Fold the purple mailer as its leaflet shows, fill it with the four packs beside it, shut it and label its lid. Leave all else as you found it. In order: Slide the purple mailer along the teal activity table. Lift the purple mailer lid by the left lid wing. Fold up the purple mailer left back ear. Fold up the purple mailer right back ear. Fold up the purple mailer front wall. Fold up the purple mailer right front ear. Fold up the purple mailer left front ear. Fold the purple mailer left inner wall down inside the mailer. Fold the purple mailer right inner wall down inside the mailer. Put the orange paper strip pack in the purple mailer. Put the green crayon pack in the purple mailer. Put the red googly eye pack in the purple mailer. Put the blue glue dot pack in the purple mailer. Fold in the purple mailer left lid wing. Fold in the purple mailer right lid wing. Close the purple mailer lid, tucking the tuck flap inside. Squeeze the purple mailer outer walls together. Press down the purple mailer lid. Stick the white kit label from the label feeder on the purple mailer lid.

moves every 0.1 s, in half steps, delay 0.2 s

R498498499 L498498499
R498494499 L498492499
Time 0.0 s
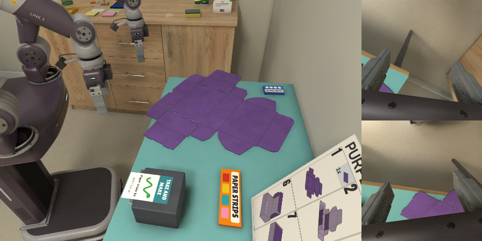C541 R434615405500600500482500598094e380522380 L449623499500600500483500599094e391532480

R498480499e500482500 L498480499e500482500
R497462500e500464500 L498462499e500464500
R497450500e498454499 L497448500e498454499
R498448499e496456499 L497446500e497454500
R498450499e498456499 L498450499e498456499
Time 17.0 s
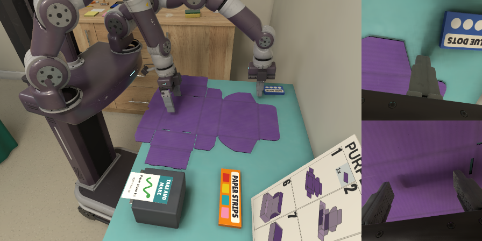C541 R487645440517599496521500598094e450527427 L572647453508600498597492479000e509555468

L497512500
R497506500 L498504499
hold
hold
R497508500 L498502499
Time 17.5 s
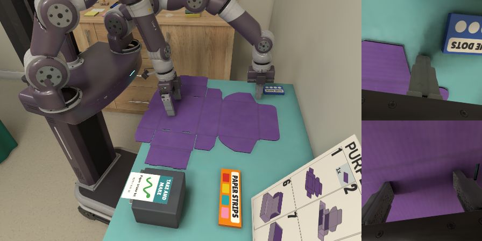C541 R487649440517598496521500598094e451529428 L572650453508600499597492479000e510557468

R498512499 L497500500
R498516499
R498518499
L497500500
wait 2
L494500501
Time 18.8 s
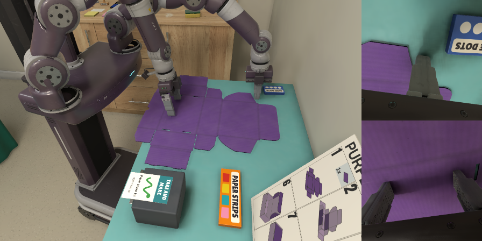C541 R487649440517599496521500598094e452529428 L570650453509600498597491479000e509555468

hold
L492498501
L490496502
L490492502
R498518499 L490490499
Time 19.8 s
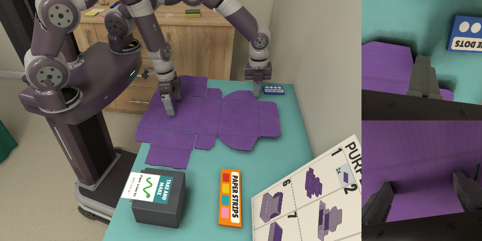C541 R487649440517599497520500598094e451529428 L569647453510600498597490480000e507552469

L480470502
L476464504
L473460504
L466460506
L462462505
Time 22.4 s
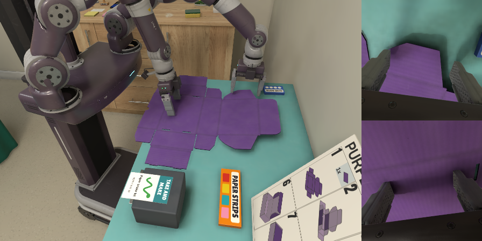C541 R487649440517599497520500598094e452529428 L557646456495600501598506479094e506549469

L472438505494500498500
L467434509488502498500
L461436509485500503500
L457440508484500507500
L454450508484500507500
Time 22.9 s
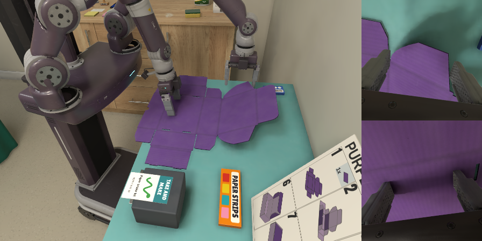C541 R487649440517599497520500598094e452529428 L551635457499600496598500480094e498535472

L454462508486502507486
L457474508492502506500
L464486506498500506480
L469492506501500506500
L472496505502500507480
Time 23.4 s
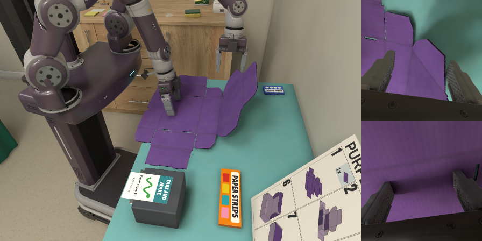C541 R487649440517599497520500598094e452529428 L540623460496598483598500480080e489524479

L472500505
L469506506502502504491
L472510505
L476518504500500503500
L489532501
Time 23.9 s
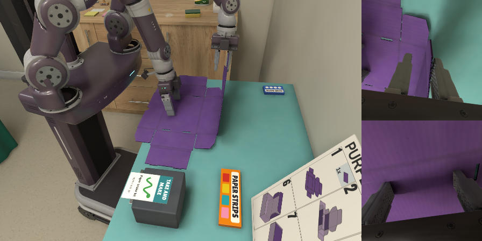C541 R487649440517599497520500598094e452529428 L532623461493598484598504480032e485521479

L503544500500500500486
L521532497497500487500
L529514493496500476500
L521500494498500480500
L510498498499500492500
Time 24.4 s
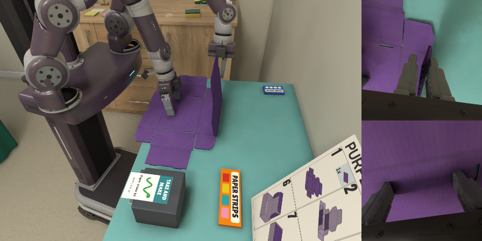C541 R487649440517599497520500598094e451529428 L531630461495598483598502480018e487524479

hold
L501500498500500500482
hold
hold
hold
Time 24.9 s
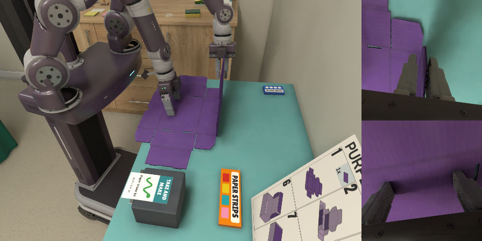C541 R487649440517599497520500598094e452529428 L534630461503598482598493480010e486523479

hold
L497500500
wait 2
L498490499
L501480498
R501516498 L498470499
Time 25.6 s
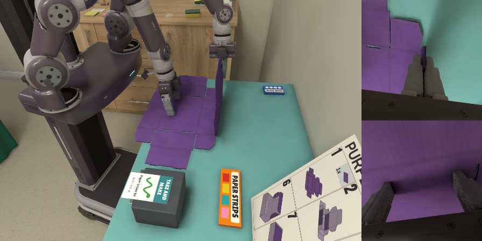C541 R487649440517599497520500598094e452529428 L535630461504598482598493480006e485523479

L496464499500500503500
R501514498 L489458501501500506500
L483458502501502506500
L473460504502502507500
L468462504501500508500
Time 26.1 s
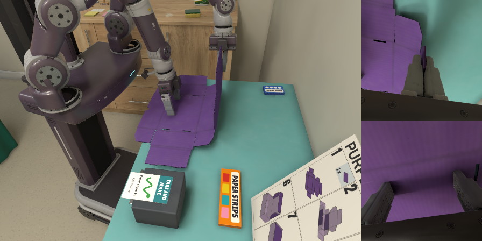C541 R487649440516599497520500598094e451529428 L533622461501598482598495480006e482520480

L461468506502500510500
L458474507
L451482509500502503500
L444488511498502496500
L441496511498502493500
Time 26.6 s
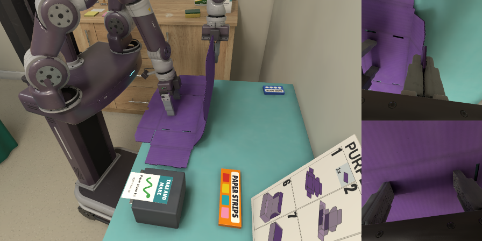C541 R487649440516599497520500598094e452529428 L525614463498599483598498481007e474514481

L443500512498502493500
L447508510498500493500
L450512510499500494500
Re504512501 L453518510499502494500e475488505
L455524510498502496500e486490504
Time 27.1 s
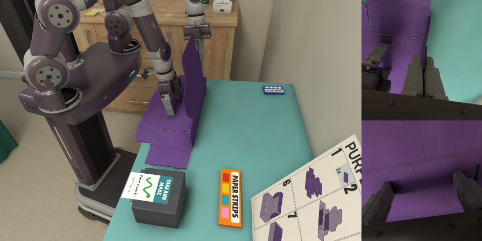C541 R487649440517599497520500598094e452529428 L511614465509598481597487481007e459509484

L462526508500502497500
L474526507500502497500
L485518503
L496508502
L515492497502502507500
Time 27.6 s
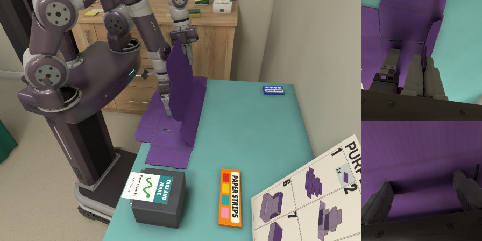C541 R487649440517599497520500598094e452529428 L502618467516597479596480481007e452507486

L535480493502502510500
L550474490503500515500
L560476488503500518500
L567484485505500522500
L567490488505500522534
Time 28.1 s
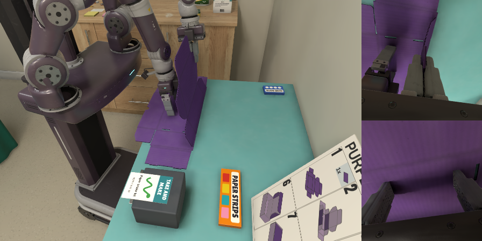C541 R487649440517599497520500598094e452529428 L509614466508598481597488480007e456507485

L552494500502500507500
R501512498 L537498518496496489500
R501502498 L526502550490482484500
R500490500 L522510573488464490460
R501474498 L515522557485446503500
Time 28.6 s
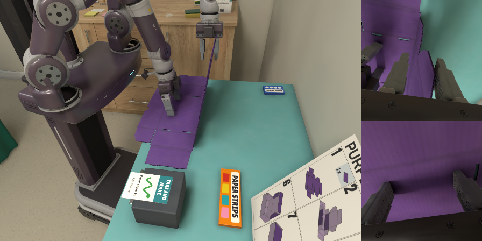C541 R487649440516599497520500598094e452529428 L522613467502598481598494482041e470511483

R501460493500502500466 L507532526484434516500
R497462466502500507500 L501538508484430523500
R493468440504500517500 L501540506482430521500
R493478427505500522500 L502540507482430521500
R494490430504500524500 L501540508481430523500
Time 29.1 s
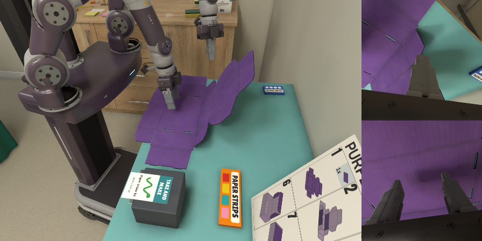C541 R487642436513599497520500598060e449524424 L525620477506595470594505535000e474513490

R493522452503498515500e513504475 L501540508481430523500e538522524
R494552476e538538495 L502538507481430523500e521510512
R496554492499500502500e526526503 L506536505482432521500e530526520
R498536496e525526508 L514538502482438521500e517514511
R498522499e512510502 L536548491483462514500e554548514
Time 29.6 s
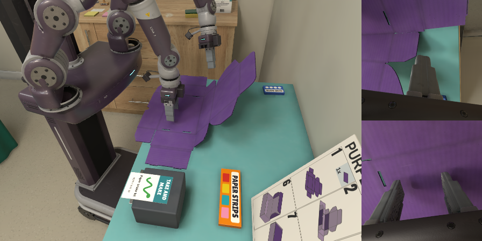C541 R486646424500600501520500598060e455525415 L526631479510591459551531581000e483520496

R498516499e510514503 L555554478485488506500
R498514499e509512502 L546550455487502503500
Re509512502 L524536434489504501500
L507518448493504499500
L501504477
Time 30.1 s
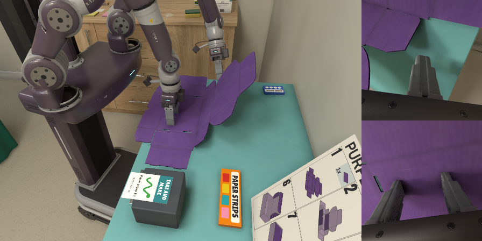C541 R486649423500600500520500598060e458529415 L535644473510585449528547584000e496532498

hold
hold
L473498495486504504500
R498516499 L446498489475506508500
L437498491470506508500
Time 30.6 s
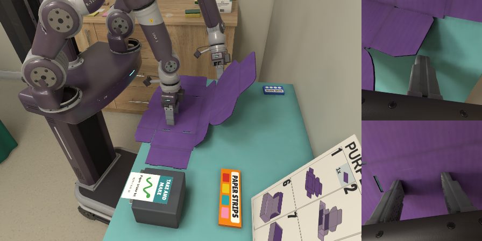C541 R486650423500600500520500598060e458529415 L535645468510584446529549582000e498535495

L434502495474506507500
L430508499486506504500
L435504500499502502500
L445496488511498499500
L448486475521496497500
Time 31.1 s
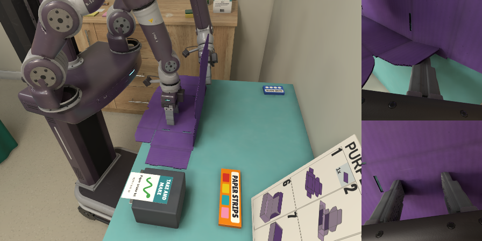C541 R486650423500600500520500598060e458529415 L520643468503572430529566569000e497537503

L460478461531496494500
L469476453536494494500
L482480446534494494500
L495488444528494495500
L506498443524494496500
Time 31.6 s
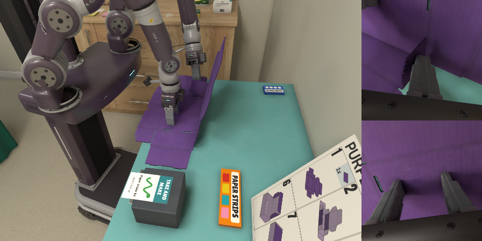C541 R486650423500600500520500598060e458529415 L509639460510586450528546584000e484525491

L515504445522496495500
L518512453519496495500
L518518463515496497500
L519518471508498499500
L515516482
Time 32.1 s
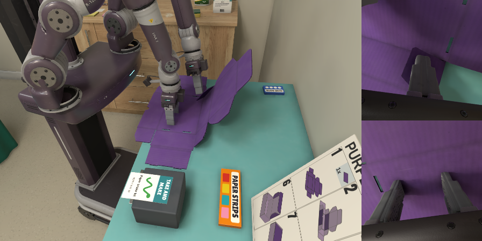C541 R486650423500600500520500598060e458529415 L512640447516594470525526593000e478522474

L511510491
L501500498
L486478517496502499500
R498514499 L473460535492502501500
R498504499 L477452549487502503500
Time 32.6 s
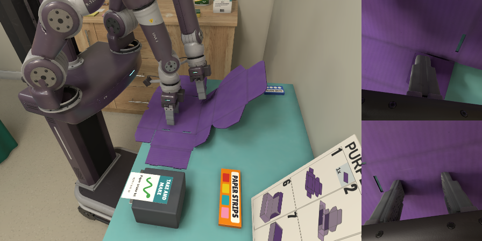C541 R486650423500600500520500598060e458529415 L514643444516595472525524594000e481524470

R498490499 L492452553483504504500
R498474499 L502444557482504506500
R498458493501500498500 L498438553486504504500
R500448466508500494500 L458454535505502507500
R503444434514498486460 L419480510525498511540
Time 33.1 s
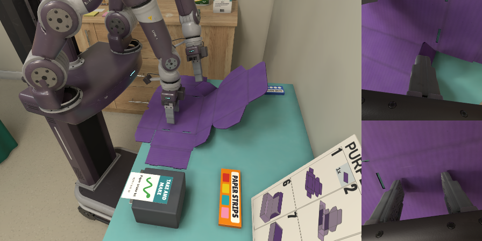C541 R486646423500600500520500598060e457527415 L512629457513590459526537589000e475515483

R510454420516498484460 L424508478537496512540
R516466422516498484460 L452528455538496514540
R527478427516498487473 L478544442537498512520
R537492424516496487500 L494552435534498513500
R544500422516496484500 L503560437529496509500
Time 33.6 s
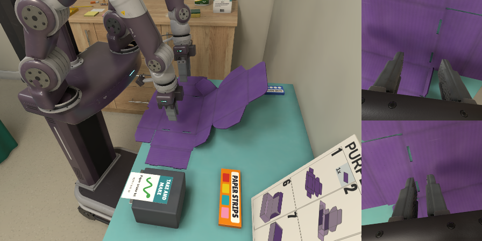C541 R489634407512598514518484597003e448518401 L498629454505598482522517596060e468508478

R546504416517498483500 L503578456520498504500
R551504415517498483500 L499584476
R555506416517496483500 L498562493502500501500
R562514426518496484500 L499536502
R571532450516498487500 L497520503
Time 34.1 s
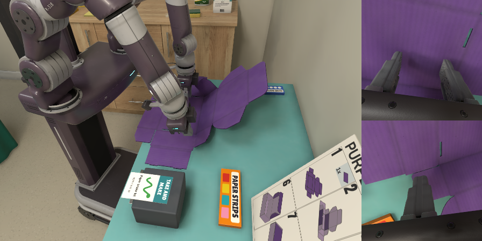C541 R502635385524592530511467594000e449524384 L498647442500600500520500598060e481522455

R575544482514498493500 L499516502
R565544525511498496500
R549534551511498496500
R525518539
R507504516
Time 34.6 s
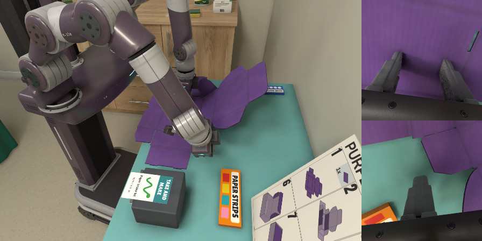C541 R519643380530585543506453588000e460540372 L498650442500600500520500598060e484525453

L499516502
hold
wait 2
R500500503
R503500503
R502500501
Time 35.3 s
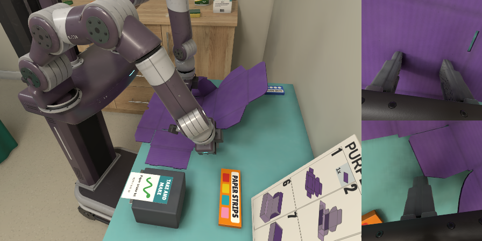C541 R521645383531584545505452587000e462543374 L498650442500600500520500598060e484525453

hold
hold
R473498517514496499500
R446498530527494499500e490498478 Le509514495
R439500532531494497500
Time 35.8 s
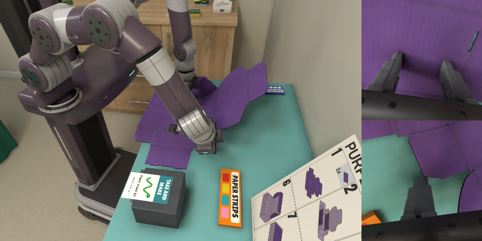C541 R520645383531584546505451587000e463543374 L498650442500600500520500598060e484525453

R433510533528492497500 L499516502500498500500
R433510530516494500500
R437508528502498501500
R456488531487502503500
R468476536479504506500
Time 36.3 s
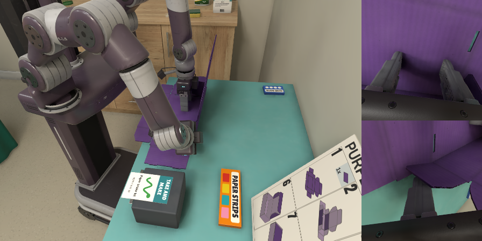C541 R505644390530572563500434575000e459543369 L498650442500600500521500598060e483525453

R484470544471506507500
R500470550465508507500
R515478554467506509500
R525488552471506507500
R531500547475506505500
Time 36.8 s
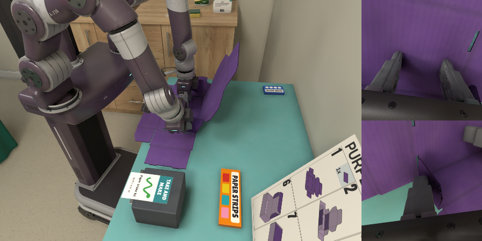C541 R500638400529586542508454588000e452529383 L498650442500600500521500598060e483525453

R535508542479504503500
R533516535482504503500
R528522526485504503500
R524522518
R519520511497500500500
